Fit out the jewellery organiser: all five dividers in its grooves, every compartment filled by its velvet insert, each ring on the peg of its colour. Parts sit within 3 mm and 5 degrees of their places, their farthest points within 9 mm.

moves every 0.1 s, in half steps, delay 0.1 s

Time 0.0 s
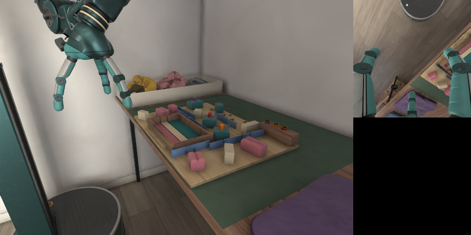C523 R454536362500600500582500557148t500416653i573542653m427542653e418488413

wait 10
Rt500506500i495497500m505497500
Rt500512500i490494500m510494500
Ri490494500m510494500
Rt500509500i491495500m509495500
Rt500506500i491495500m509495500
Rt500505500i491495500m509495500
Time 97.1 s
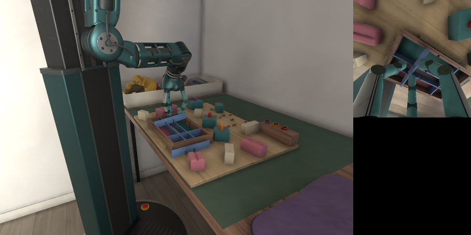C523 R496575445500600500545500411032t500476653i521512652m479512652e452506390

R500512500
R498520499
R500526500
R498526499
R500522500
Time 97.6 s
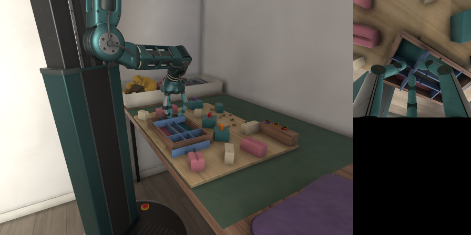C523 R496578445501600500545500411032t500476653i520512652m479512652e453506391

R500518500
R500512500
Ri501501501
Rm499501501
hold
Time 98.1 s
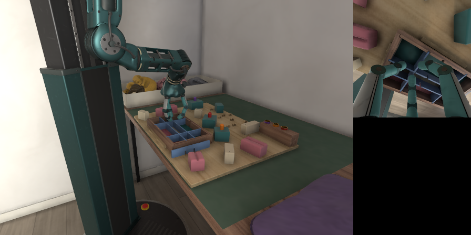C523 R496581445501600500545500411031t500476653i521512652m479512652e453506391

hold
R500498496500492500500t500505500i497498501m503498501
R499488491500484500500
R501480487502474496500t500505500i496497500m504498500
R501476481505464493500t500501499i498499499m502499499
R503482473507454490500t500506498i492495497m508496497
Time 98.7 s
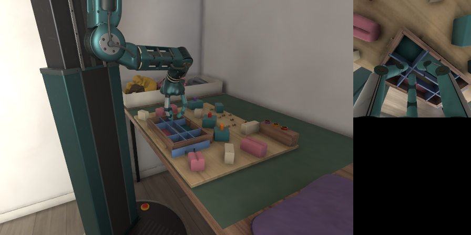C523 R496578443503600501557499418023t500481653i518510653m482510653e453506391

R504488469505446487500t500502500i498499500m502499500
R506492466503440484500t500504499i495497498m505497498
R507496462503434482500t500508496i489494494m511494494
R511500459502430479500t500499501i501501501m499500501
R510502456500426478500
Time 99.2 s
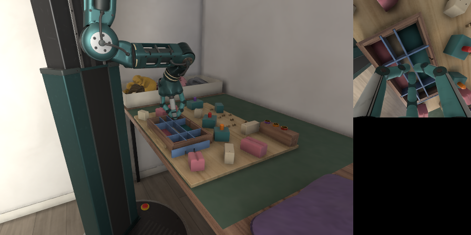C523 R498576434514599510591492459005t500488650i509505649m491505649e449506391

R512502455497424477500t500494503
R512504455496422479500
R515504454493420480500
R518502453493418482500
R520500452491418485500
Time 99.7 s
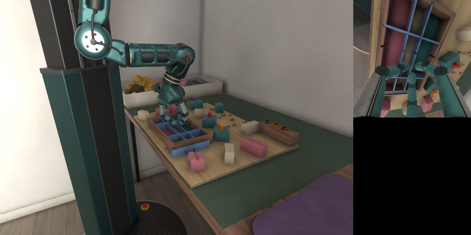C523 R502576422521595521592473528017t500483652i515508653m486508652e445505392

R523500451490418487500
R525500452491420490500
R526500454493420491500
R527500457496420494500
R529500458497422497500
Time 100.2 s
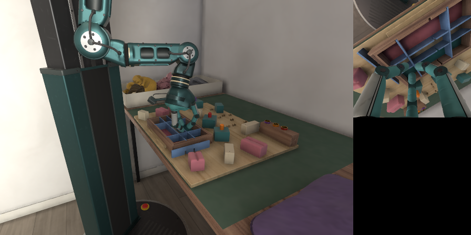C523 R507576410511595528546470584017t500483652i515509653m485508652e444505396

R528500460499428497500
R524502463503432497500
R521506465505436498500
R520508469507442499500
R518510473507450499500
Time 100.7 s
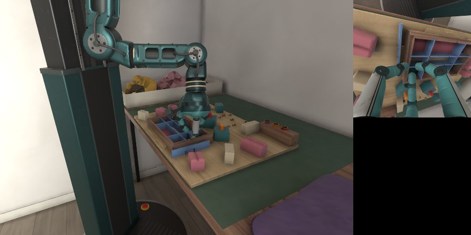C523 R513577400493594533487467593018t500483652i515509653m485508652e449506401

R514510478507458499500
R510508482506468500500
R507506488506478500500
R505502493
R501500498500496500500
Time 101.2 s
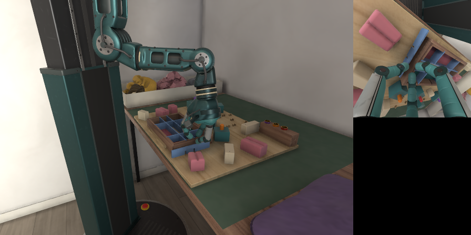C523 R516579395483592535459461582018t500483652i515509653m485508652e455507402

hold
hold
hold
R500504500
R498506499
R498512499
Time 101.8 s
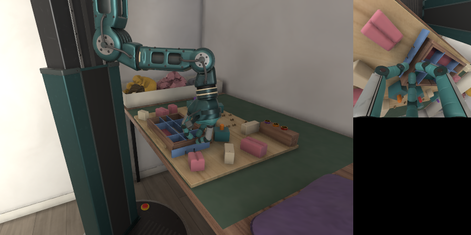C523 R516579395482592535459461582018t500483652i515509653m485508652e455507402

R497518501
R500520500
R500518500
R500514500
R500508500
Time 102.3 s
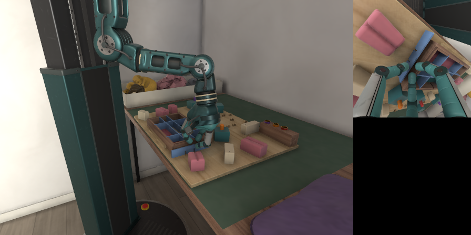C523 R515583395482592535459461582018t500483652i515509653m485508652e456507402

R500506500
R500506500
R503508499
R503508499
R501508498
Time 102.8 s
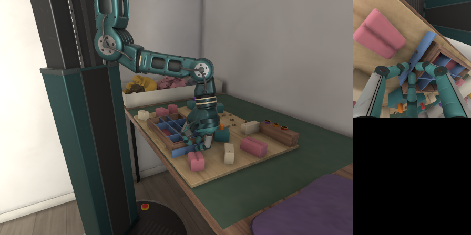C523 R515586394482592535459461582017t500483652i515509653m485508652e456507402

R501506498
hold
hold
hold
hold
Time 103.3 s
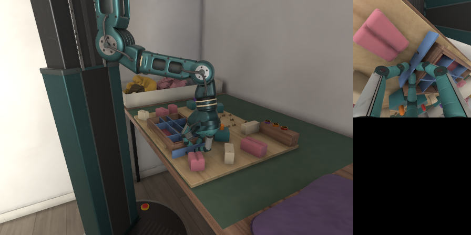C523 R516587394482592535459461582018t500483652i515509653m485508652e457507402

Rt500505500i496497500m504498500
hold
Rt500505500i495497500m504497500
Rt500505500i495497500m505497500
Rt500501500i495497500
Ri499500500m505497500
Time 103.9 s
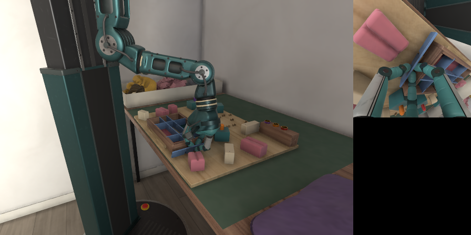C523 R516587394482592535459461582009t500487653i511506653m489506653e457507402

Rt500500499i500500499m506497499
Rt500507497i493496496m506496496
Rt500516492i482489488m516491488
Rt500524486i473484480m524486479
R501500498t500525484i473484478m526485477
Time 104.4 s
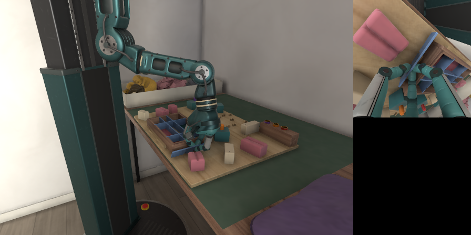C523 R516587394482592535459461582002t500488653i507504652m494504652e457507402

Rt500525485i474485479m525485479
R501496498
R501490498
R501474498t500524485
R500458500
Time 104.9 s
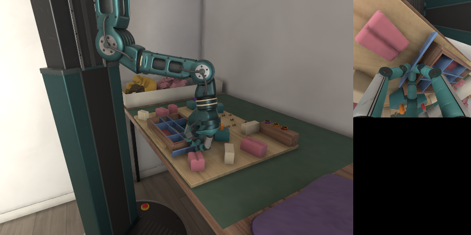C523 R516586394482592535459461582000t500489652i506503651m494503651e457507402

R500456500
R500468500
R500482500
hold
R500498500
